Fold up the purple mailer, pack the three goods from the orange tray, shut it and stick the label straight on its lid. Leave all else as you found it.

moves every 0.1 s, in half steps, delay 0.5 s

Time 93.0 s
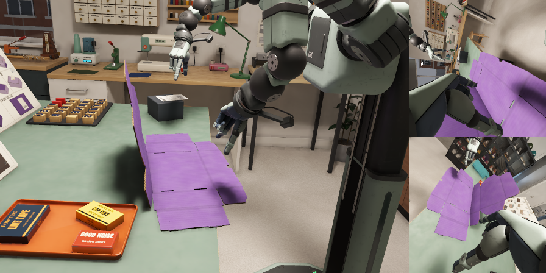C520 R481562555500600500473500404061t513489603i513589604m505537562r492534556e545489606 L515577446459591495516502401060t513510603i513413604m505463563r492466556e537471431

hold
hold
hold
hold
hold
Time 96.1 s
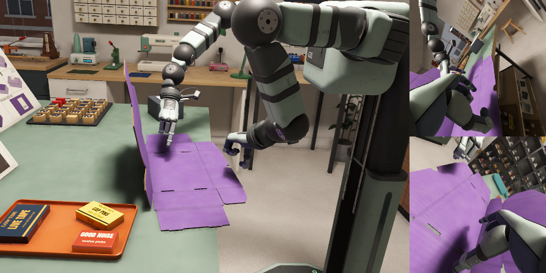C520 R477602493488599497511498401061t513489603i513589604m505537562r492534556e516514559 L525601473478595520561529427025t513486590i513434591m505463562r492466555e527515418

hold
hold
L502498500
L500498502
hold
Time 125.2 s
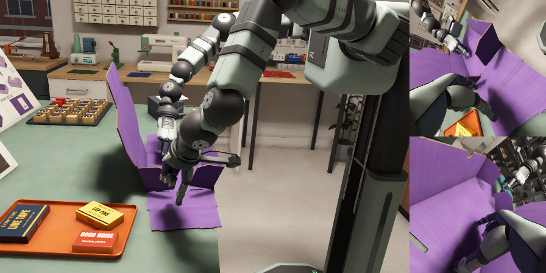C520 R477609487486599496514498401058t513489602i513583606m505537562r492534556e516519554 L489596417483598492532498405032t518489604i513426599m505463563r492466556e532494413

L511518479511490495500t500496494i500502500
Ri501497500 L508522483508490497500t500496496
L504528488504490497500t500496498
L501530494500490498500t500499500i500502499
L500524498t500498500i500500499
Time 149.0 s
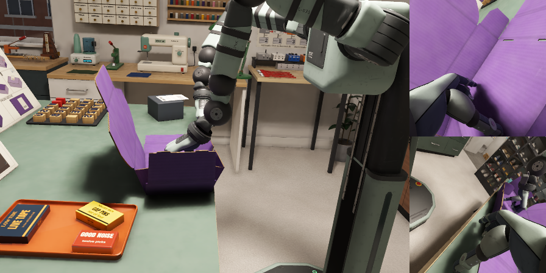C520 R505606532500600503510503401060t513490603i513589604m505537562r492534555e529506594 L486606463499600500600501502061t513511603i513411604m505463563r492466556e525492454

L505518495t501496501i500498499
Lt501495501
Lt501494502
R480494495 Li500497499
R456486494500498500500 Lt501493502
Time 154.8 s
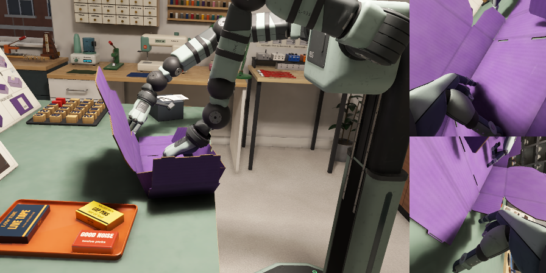C520 R444607522454589503498502400060t513490603i513588604m505537562r492533556e518523568 L485607462498600499600502503064t511513602i513410603m505463563r492466556e525493454

Lt509493502i503515504
Ri502506497
Ri502504498 Lt508493502
Ri502504498 Lt507492502
Ri502504499
Ri502503499 Lt506492502
Ri502502499 Lt506492502
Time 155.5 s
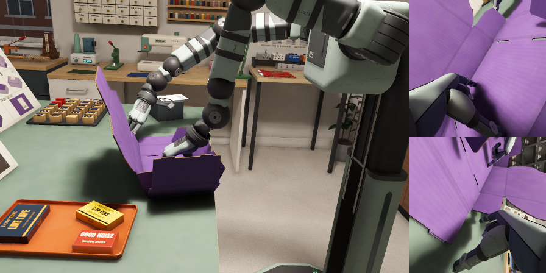C520 R444607522454589503498502400061t513490603i512589603m505537562r492533556e518523568 L484607462497600499600503503063t514513602i513412604m505463563r492466556e525493454

Ri502502500
Ri502503500
Ri503502500 Lt505492502
hold
Ri502502499 Li502513503
hold
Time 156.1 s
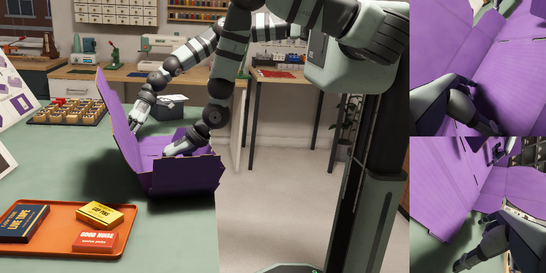C520 R444607522454589503498502400058t513490603i513584605m505537562r492533556e518523568 L484607462497600499600503503063t514513602i513413604m505463563r492466556e525493454

Lt504493501
Ri501506498
Lt504493501
hold
Ri501506499
Ri500505499 Lt504494501
hold
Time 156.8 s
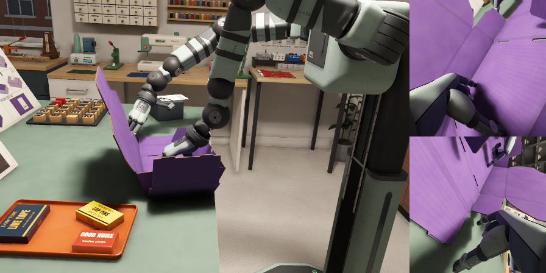C520 R444607522454589503498503400056t513490603i514580606m505537562r492533556e518523568 L485607462497600500600503503062t513513602i513413604m505463563r492466556e525493454

Ri500503499
Ri501503499
Lt504493502
hold
hold
Lt504492502
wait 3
R482492500502492498500i501504499 L510522503i503512503
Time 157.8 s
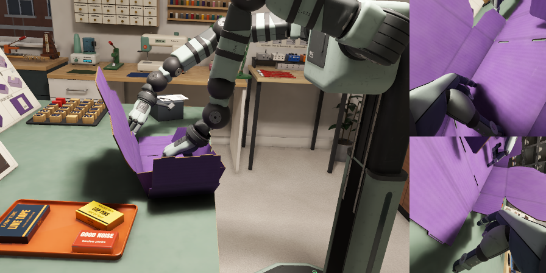C520 R444607522454589503498503400056t513490603i513580606m505537562r492533556e518523568 L485607462497600500600503503062t513513602i513413604m505463563r492466556e525493454

R456482512502486498500 L510524503
R455480516502488498500i500503500
Ri499505499
R498498502500500500500
Ri499503499
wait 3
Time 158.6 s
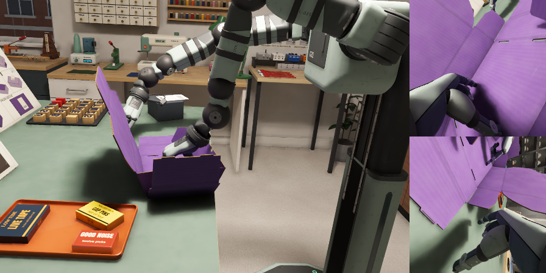C520 R437604523455589501506503400058t513490603i514585605m505537562r492533556e517528560 L485607462497600500600503503062t514513602i514413605m505463563r492466556e525493454

R500502500
R500502502 Li502512502
hold
Lt503492501i501512502
Li501512503
hold
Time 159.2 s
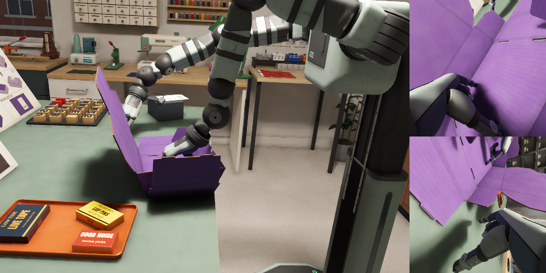C520 R437604524455589501505503400060t513490603i513589604m505537562r492533556e517528560 L485607462497600500600503503062t513513602i513413605m505463563r492466556e525493454

L508524503
hold
hold
Lt504492502
hold
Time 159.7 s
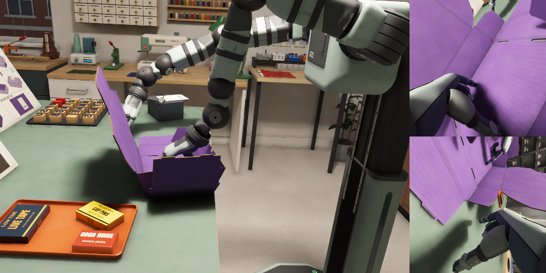C520 R437604524455589501505503400060t513490603i513589604m505537562r492533556e517528560 L485607462498600500600502503062t513512602i513412604m505463563r492466556e525493454

hold
hold
Lt504491502
Lt504490502
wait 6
Li502512503
Lt503490503
R505502493
R511508475 Lt504489503
R519512462
R524514455
R521512462
R513508478 Lt504489502
hold
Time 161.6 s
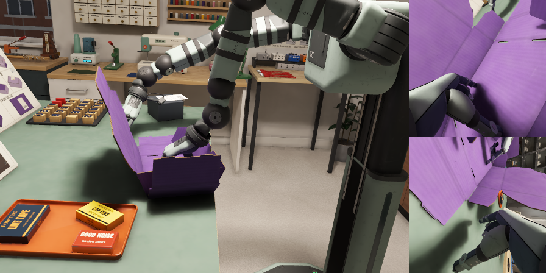C520 R438604523455589501505503400060t513490603i513589604m505537562r492533556e517528560 L484607462497600500600503503062t513513602i513414605m505463563r492466556e524493454

Ri501501500 Lt504490502
hold
Lt504491502
hold
Lt504492501i503512502
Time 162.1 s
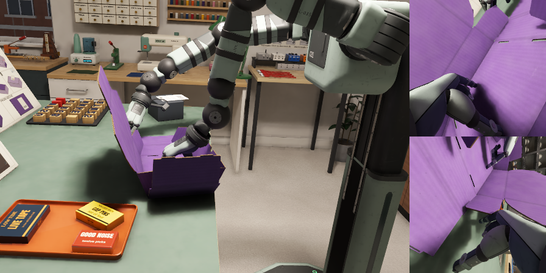C520 R442607515455589501505503400060t513490603i512589604m505537562r492533556e517526559 L485607462497600500600503503061t513512602i513413605m505463563r492466556e524493454

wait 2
R515498508502498500500
R534494521502496500500 Li502513503
R547490528500494502500e505464565 Lt503492502
R551490525e511468566
R553488511500498500500e509472552
R553486497e507468535
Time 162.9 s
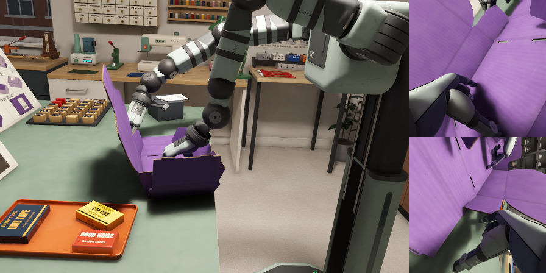C520 R442607515455589500505503400061t513490603i513589604m505537562r492533556e517525561 L485607462497600500600503503062t513512602i513413604m505463563r492466556e525493454

R549484482500498498500i499500500e503472521
R542482469501496494500e503480504
R532482458501494494500e497480490 Lt503491502
R523484451501492496500e493486477
R516488444500490502500e492496473
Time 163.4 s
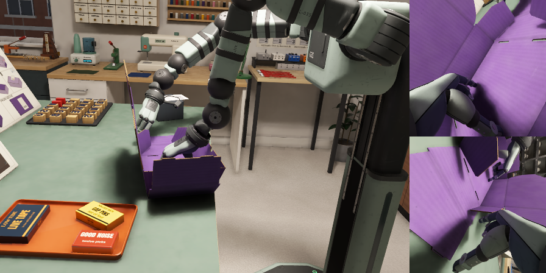C520 R455604520455589499508503400061t513490603i513589604m505537562r492533556e519515576 L484607462497600500600503503062t513513602i513413604m505463563r492466556e525493454

R508492441499490510500
R502500442498492514500i501502499
R495506445498496514500
R493508461i501503499
R494504483
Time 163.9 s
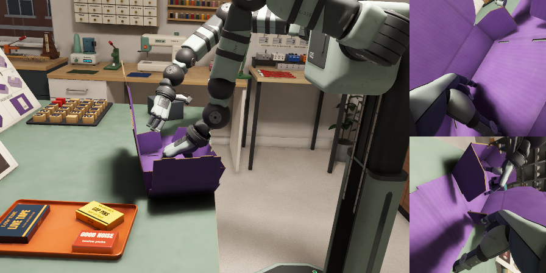C520 R464600510457590497513503401060t513490603i512588604m505537562r492533556e519511573 L485607462497600500600503503062t513513602i513413604m505463563r492466556e525493454

R501496520501500490500i500506498
R509488556503500476500
R499488581507502467500 Lt503491502
R484494587507502465500
R482498560505502474500i500499501
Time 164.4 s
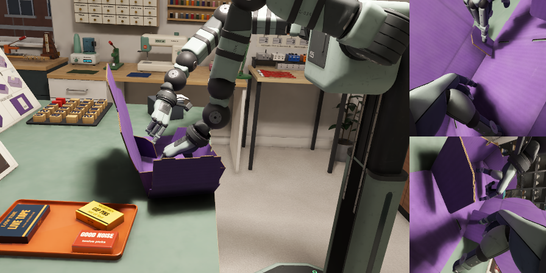C520 R464600498449586494517504402059t513490603i513586605m505537562r492533556e517513567 L485607462497600500600503503062t513513602i513413604m505463563r492466556e524493454

R493500525i500498501
Li502512503
hold
hold
hold
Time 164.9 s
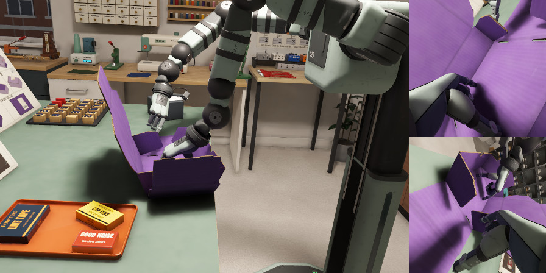C520 R463598514470595498517503402062t513490603i513592603m505537562r492533556e518510571 L485607462497600500600503503062t513513602i513413604m505463563r492466556e524493454

R498502498
R497502496
hold
hold
hold
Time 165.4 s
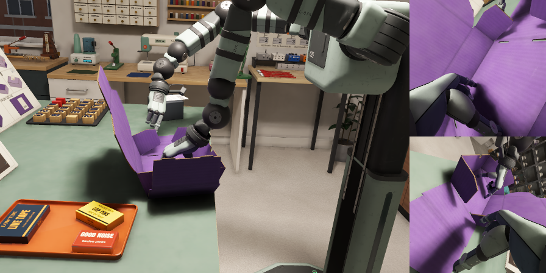C520 R463598516472596499517504402061t512490603i513590604m505537562r492533556e518510571 L485607462497600500600503503062t513513602i513413604m505463563r492466556e524493454

hold
Li501512503
hold
hold
hold
Li502512502
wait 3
Li502512503
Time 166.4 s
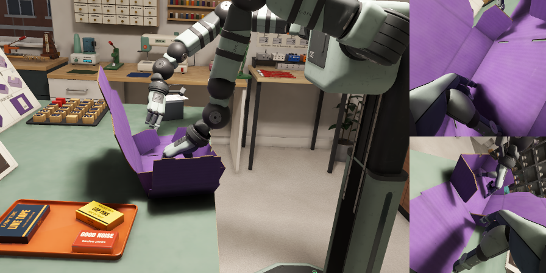C520 R463598515472596499517504402061t512490603i513589604m505537562r492533556e518510571 L485607462497600500600503503062t513513602i513414605m505463563r492466556e524493454

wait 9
Lt504492502
hold
hold
hold
hold
hold
hold
hold
Li503512503
hold
hold
hold
hold
Li502512502
hold
hold
R500504512497502496500t500503501i499496501 Lt503492501
R500506526495506489500t500506501i499493502 Lt503493501
R502506533494508487500t500509499i499490498
R502506531494508487500t500510494i500490493 Lt503493502
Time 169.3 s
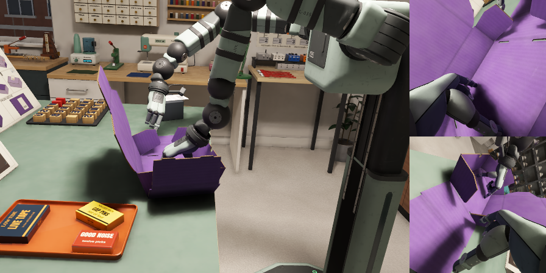C520 R463598515472596499517504402061t512490603i513589604m505537562r492533556e518510571 L485607462497600500600503503062t513513602i513414605m505463563r492466556e524493454

R502506531494508487500t500511489i500490489
R502506531494508487500t500511487i500491488 Lt503492502
R502506531494508487500t501510491i501491493 Li501512503
R502508531494508487500t500503499i501497500r500500499
R502512529494508487500t500509499i501492499m500500498r500500498
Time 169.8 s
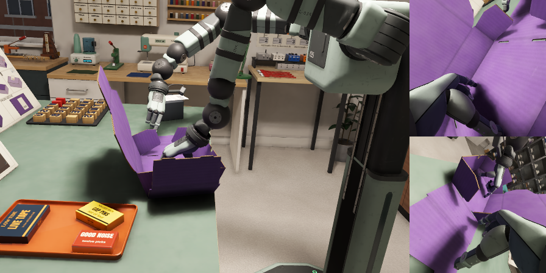C520 R463599520479598496513499401048t512497604i512580605m505537562r492533556e519512574 L485607462497600500600503503062t513513602i513413604m505463563r492466556e524493454

R500514526495508489500t500500499i500500499m500500501r500501500
R499522520497508492500t500502498i500499498m500500501
R498526514499510496500i500500499m500500501r500500501
R497530508498510498500i500500499
R497528506500508500500 Li502512503
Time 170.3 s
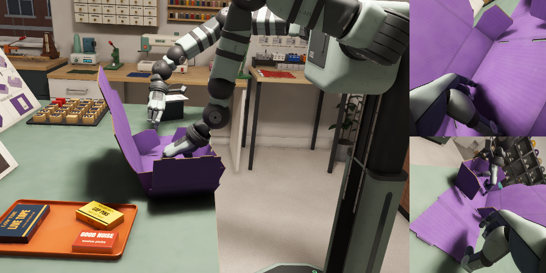C520 R464601529490599492505492400029t513511592i513568594m505537562r492533555e520516578 L485607462497600500600503503062t513513602i513413604m505463563r492466556e524493454

R498520502500504500500
R498508498500502500500
hold
hold
hold
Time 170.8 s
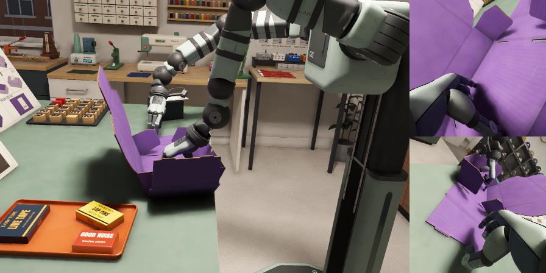C520 R464607533494599490496489401025t513513591i513565591m505537563r492534556e521522579 L485607462497600500600503503062t513513602i512414604m505463563r492466556e524493454

Li503512502
hold
hold
hold
Li502512503
Lt503493501
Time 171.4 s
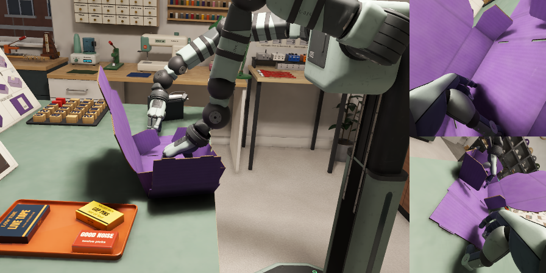C520 R464609533494599490495489401025t513513591i513566591m505537562r492534556e521523579 L485607462497600500600503503062t513513602i513414605m505463563r492466556e524493454

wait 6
Lt504493502
hold
Lt504492502
hold
R500504498
R499512494
R499520492
R499522490500500498500
R499518492
hold
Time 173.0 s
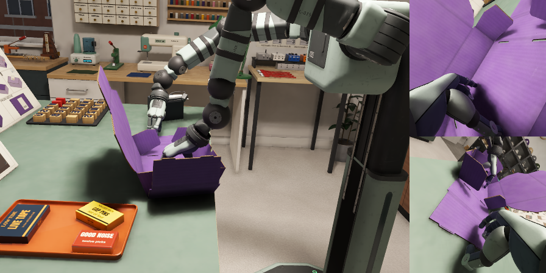C520 R464609533494599490495489401025t513513591i513566591m505537562r492534556e521523579 L485607462497600500600503503062t513513602i513414605m505463563r492466556e524493454

hold
hold
hold
hold
hold
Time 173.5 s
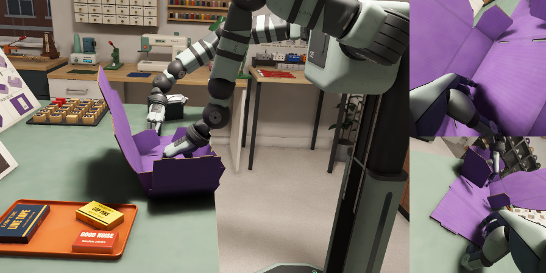C520 R464612532495599490495490401026t513513590i513566591m505537562r492534556e521526576 L485607462497600500600503503062t513513602i513414605m505463563r492466556e524493454

hold
R503504490
R506504483
R507504479
R505502480498500500500
R504496486486500500500
R503490490474498500500t501501500
R503484494466498501500t502503499
R503478494466498501500
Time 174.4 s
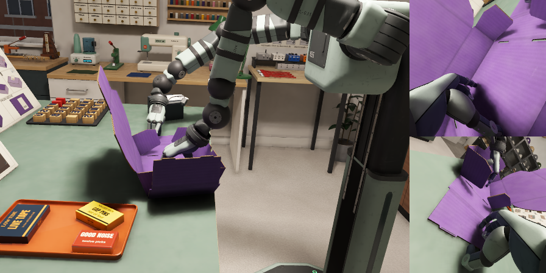C520 R464613530494599490495490401025t513513590i513566591m505537562r492534556e520525576 L485607462497600500600503503062t513513602i513413604m505463563r492466556e524493454

R503472492469500502500
R505468491473500502500t502504499
R506462485480500501500
R507458481486498500500t503504499
R508448469490498499500t503504499
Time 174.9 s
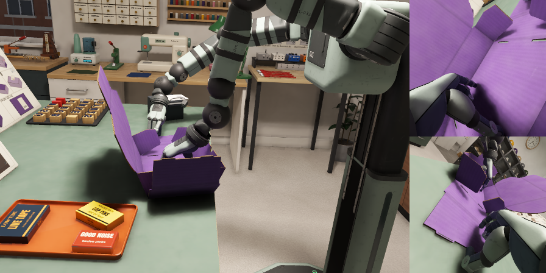C520 R465610529494596472495472404028t512511591i513566591m505537562r492534556e523531580 L485607462497600500600503503062t513513602i513414604m505463563r492466556e524493454

R511446461t503505499e505478521
R510464467496500499500t503504499e504486515
R506486485
hold
hold
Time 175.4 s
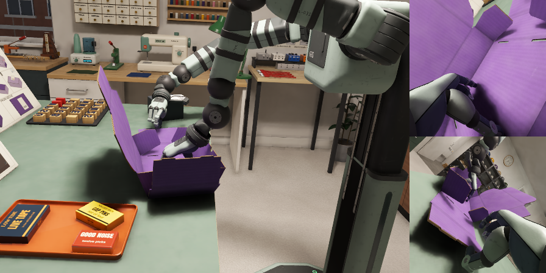C520 R465600527492589456496455411026t512512590i513566591m505537562r492534556e525530586 L485607462497600500600503503062t513513602i513414604m505463563r492466556e524493454

Rt502500500
Rt501500501
Rt501499501
hold
Rt501499501
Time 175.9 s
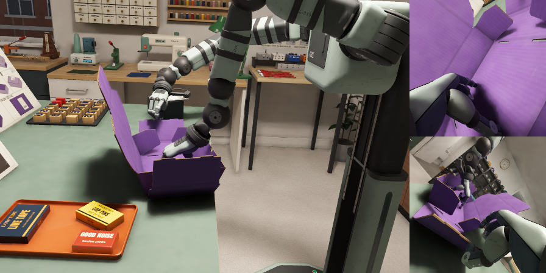C520 R466594523492588454495453412023t514516589i513566591m505537562r492534556e526528588 L485607462497600500600503503062t513513602i513414605m505463563r492466556e525493454

Rt500499501
hold
hold
R508476471t500499500
R515452448
R519442434
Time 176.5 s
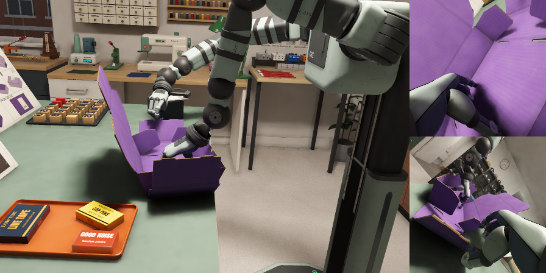C520 R466594523492588454495453412025t514514590i513566591m505537562r492534556e526528588 L485607462497600500600503503062t513513602i513414604m505463563r492466556e525493454

R519446432
R520454426
R520464424502500500500t501501500
R521478420510500499500
R521492416518500498500t502501500e478480453
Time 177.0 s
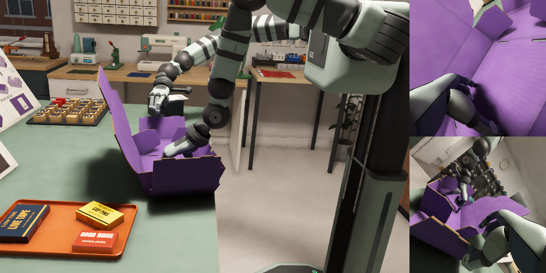C520 R469586514492588454495453412026t513513591i513566591m505537562r492534556e526522589 L485607462497600500600503503062t513513602i513414604m505463563r492466556e525493454

R521504420522500499500
R519514432522500499500
R513520447520500499500
R509528461516500498500
R506532469514500500500
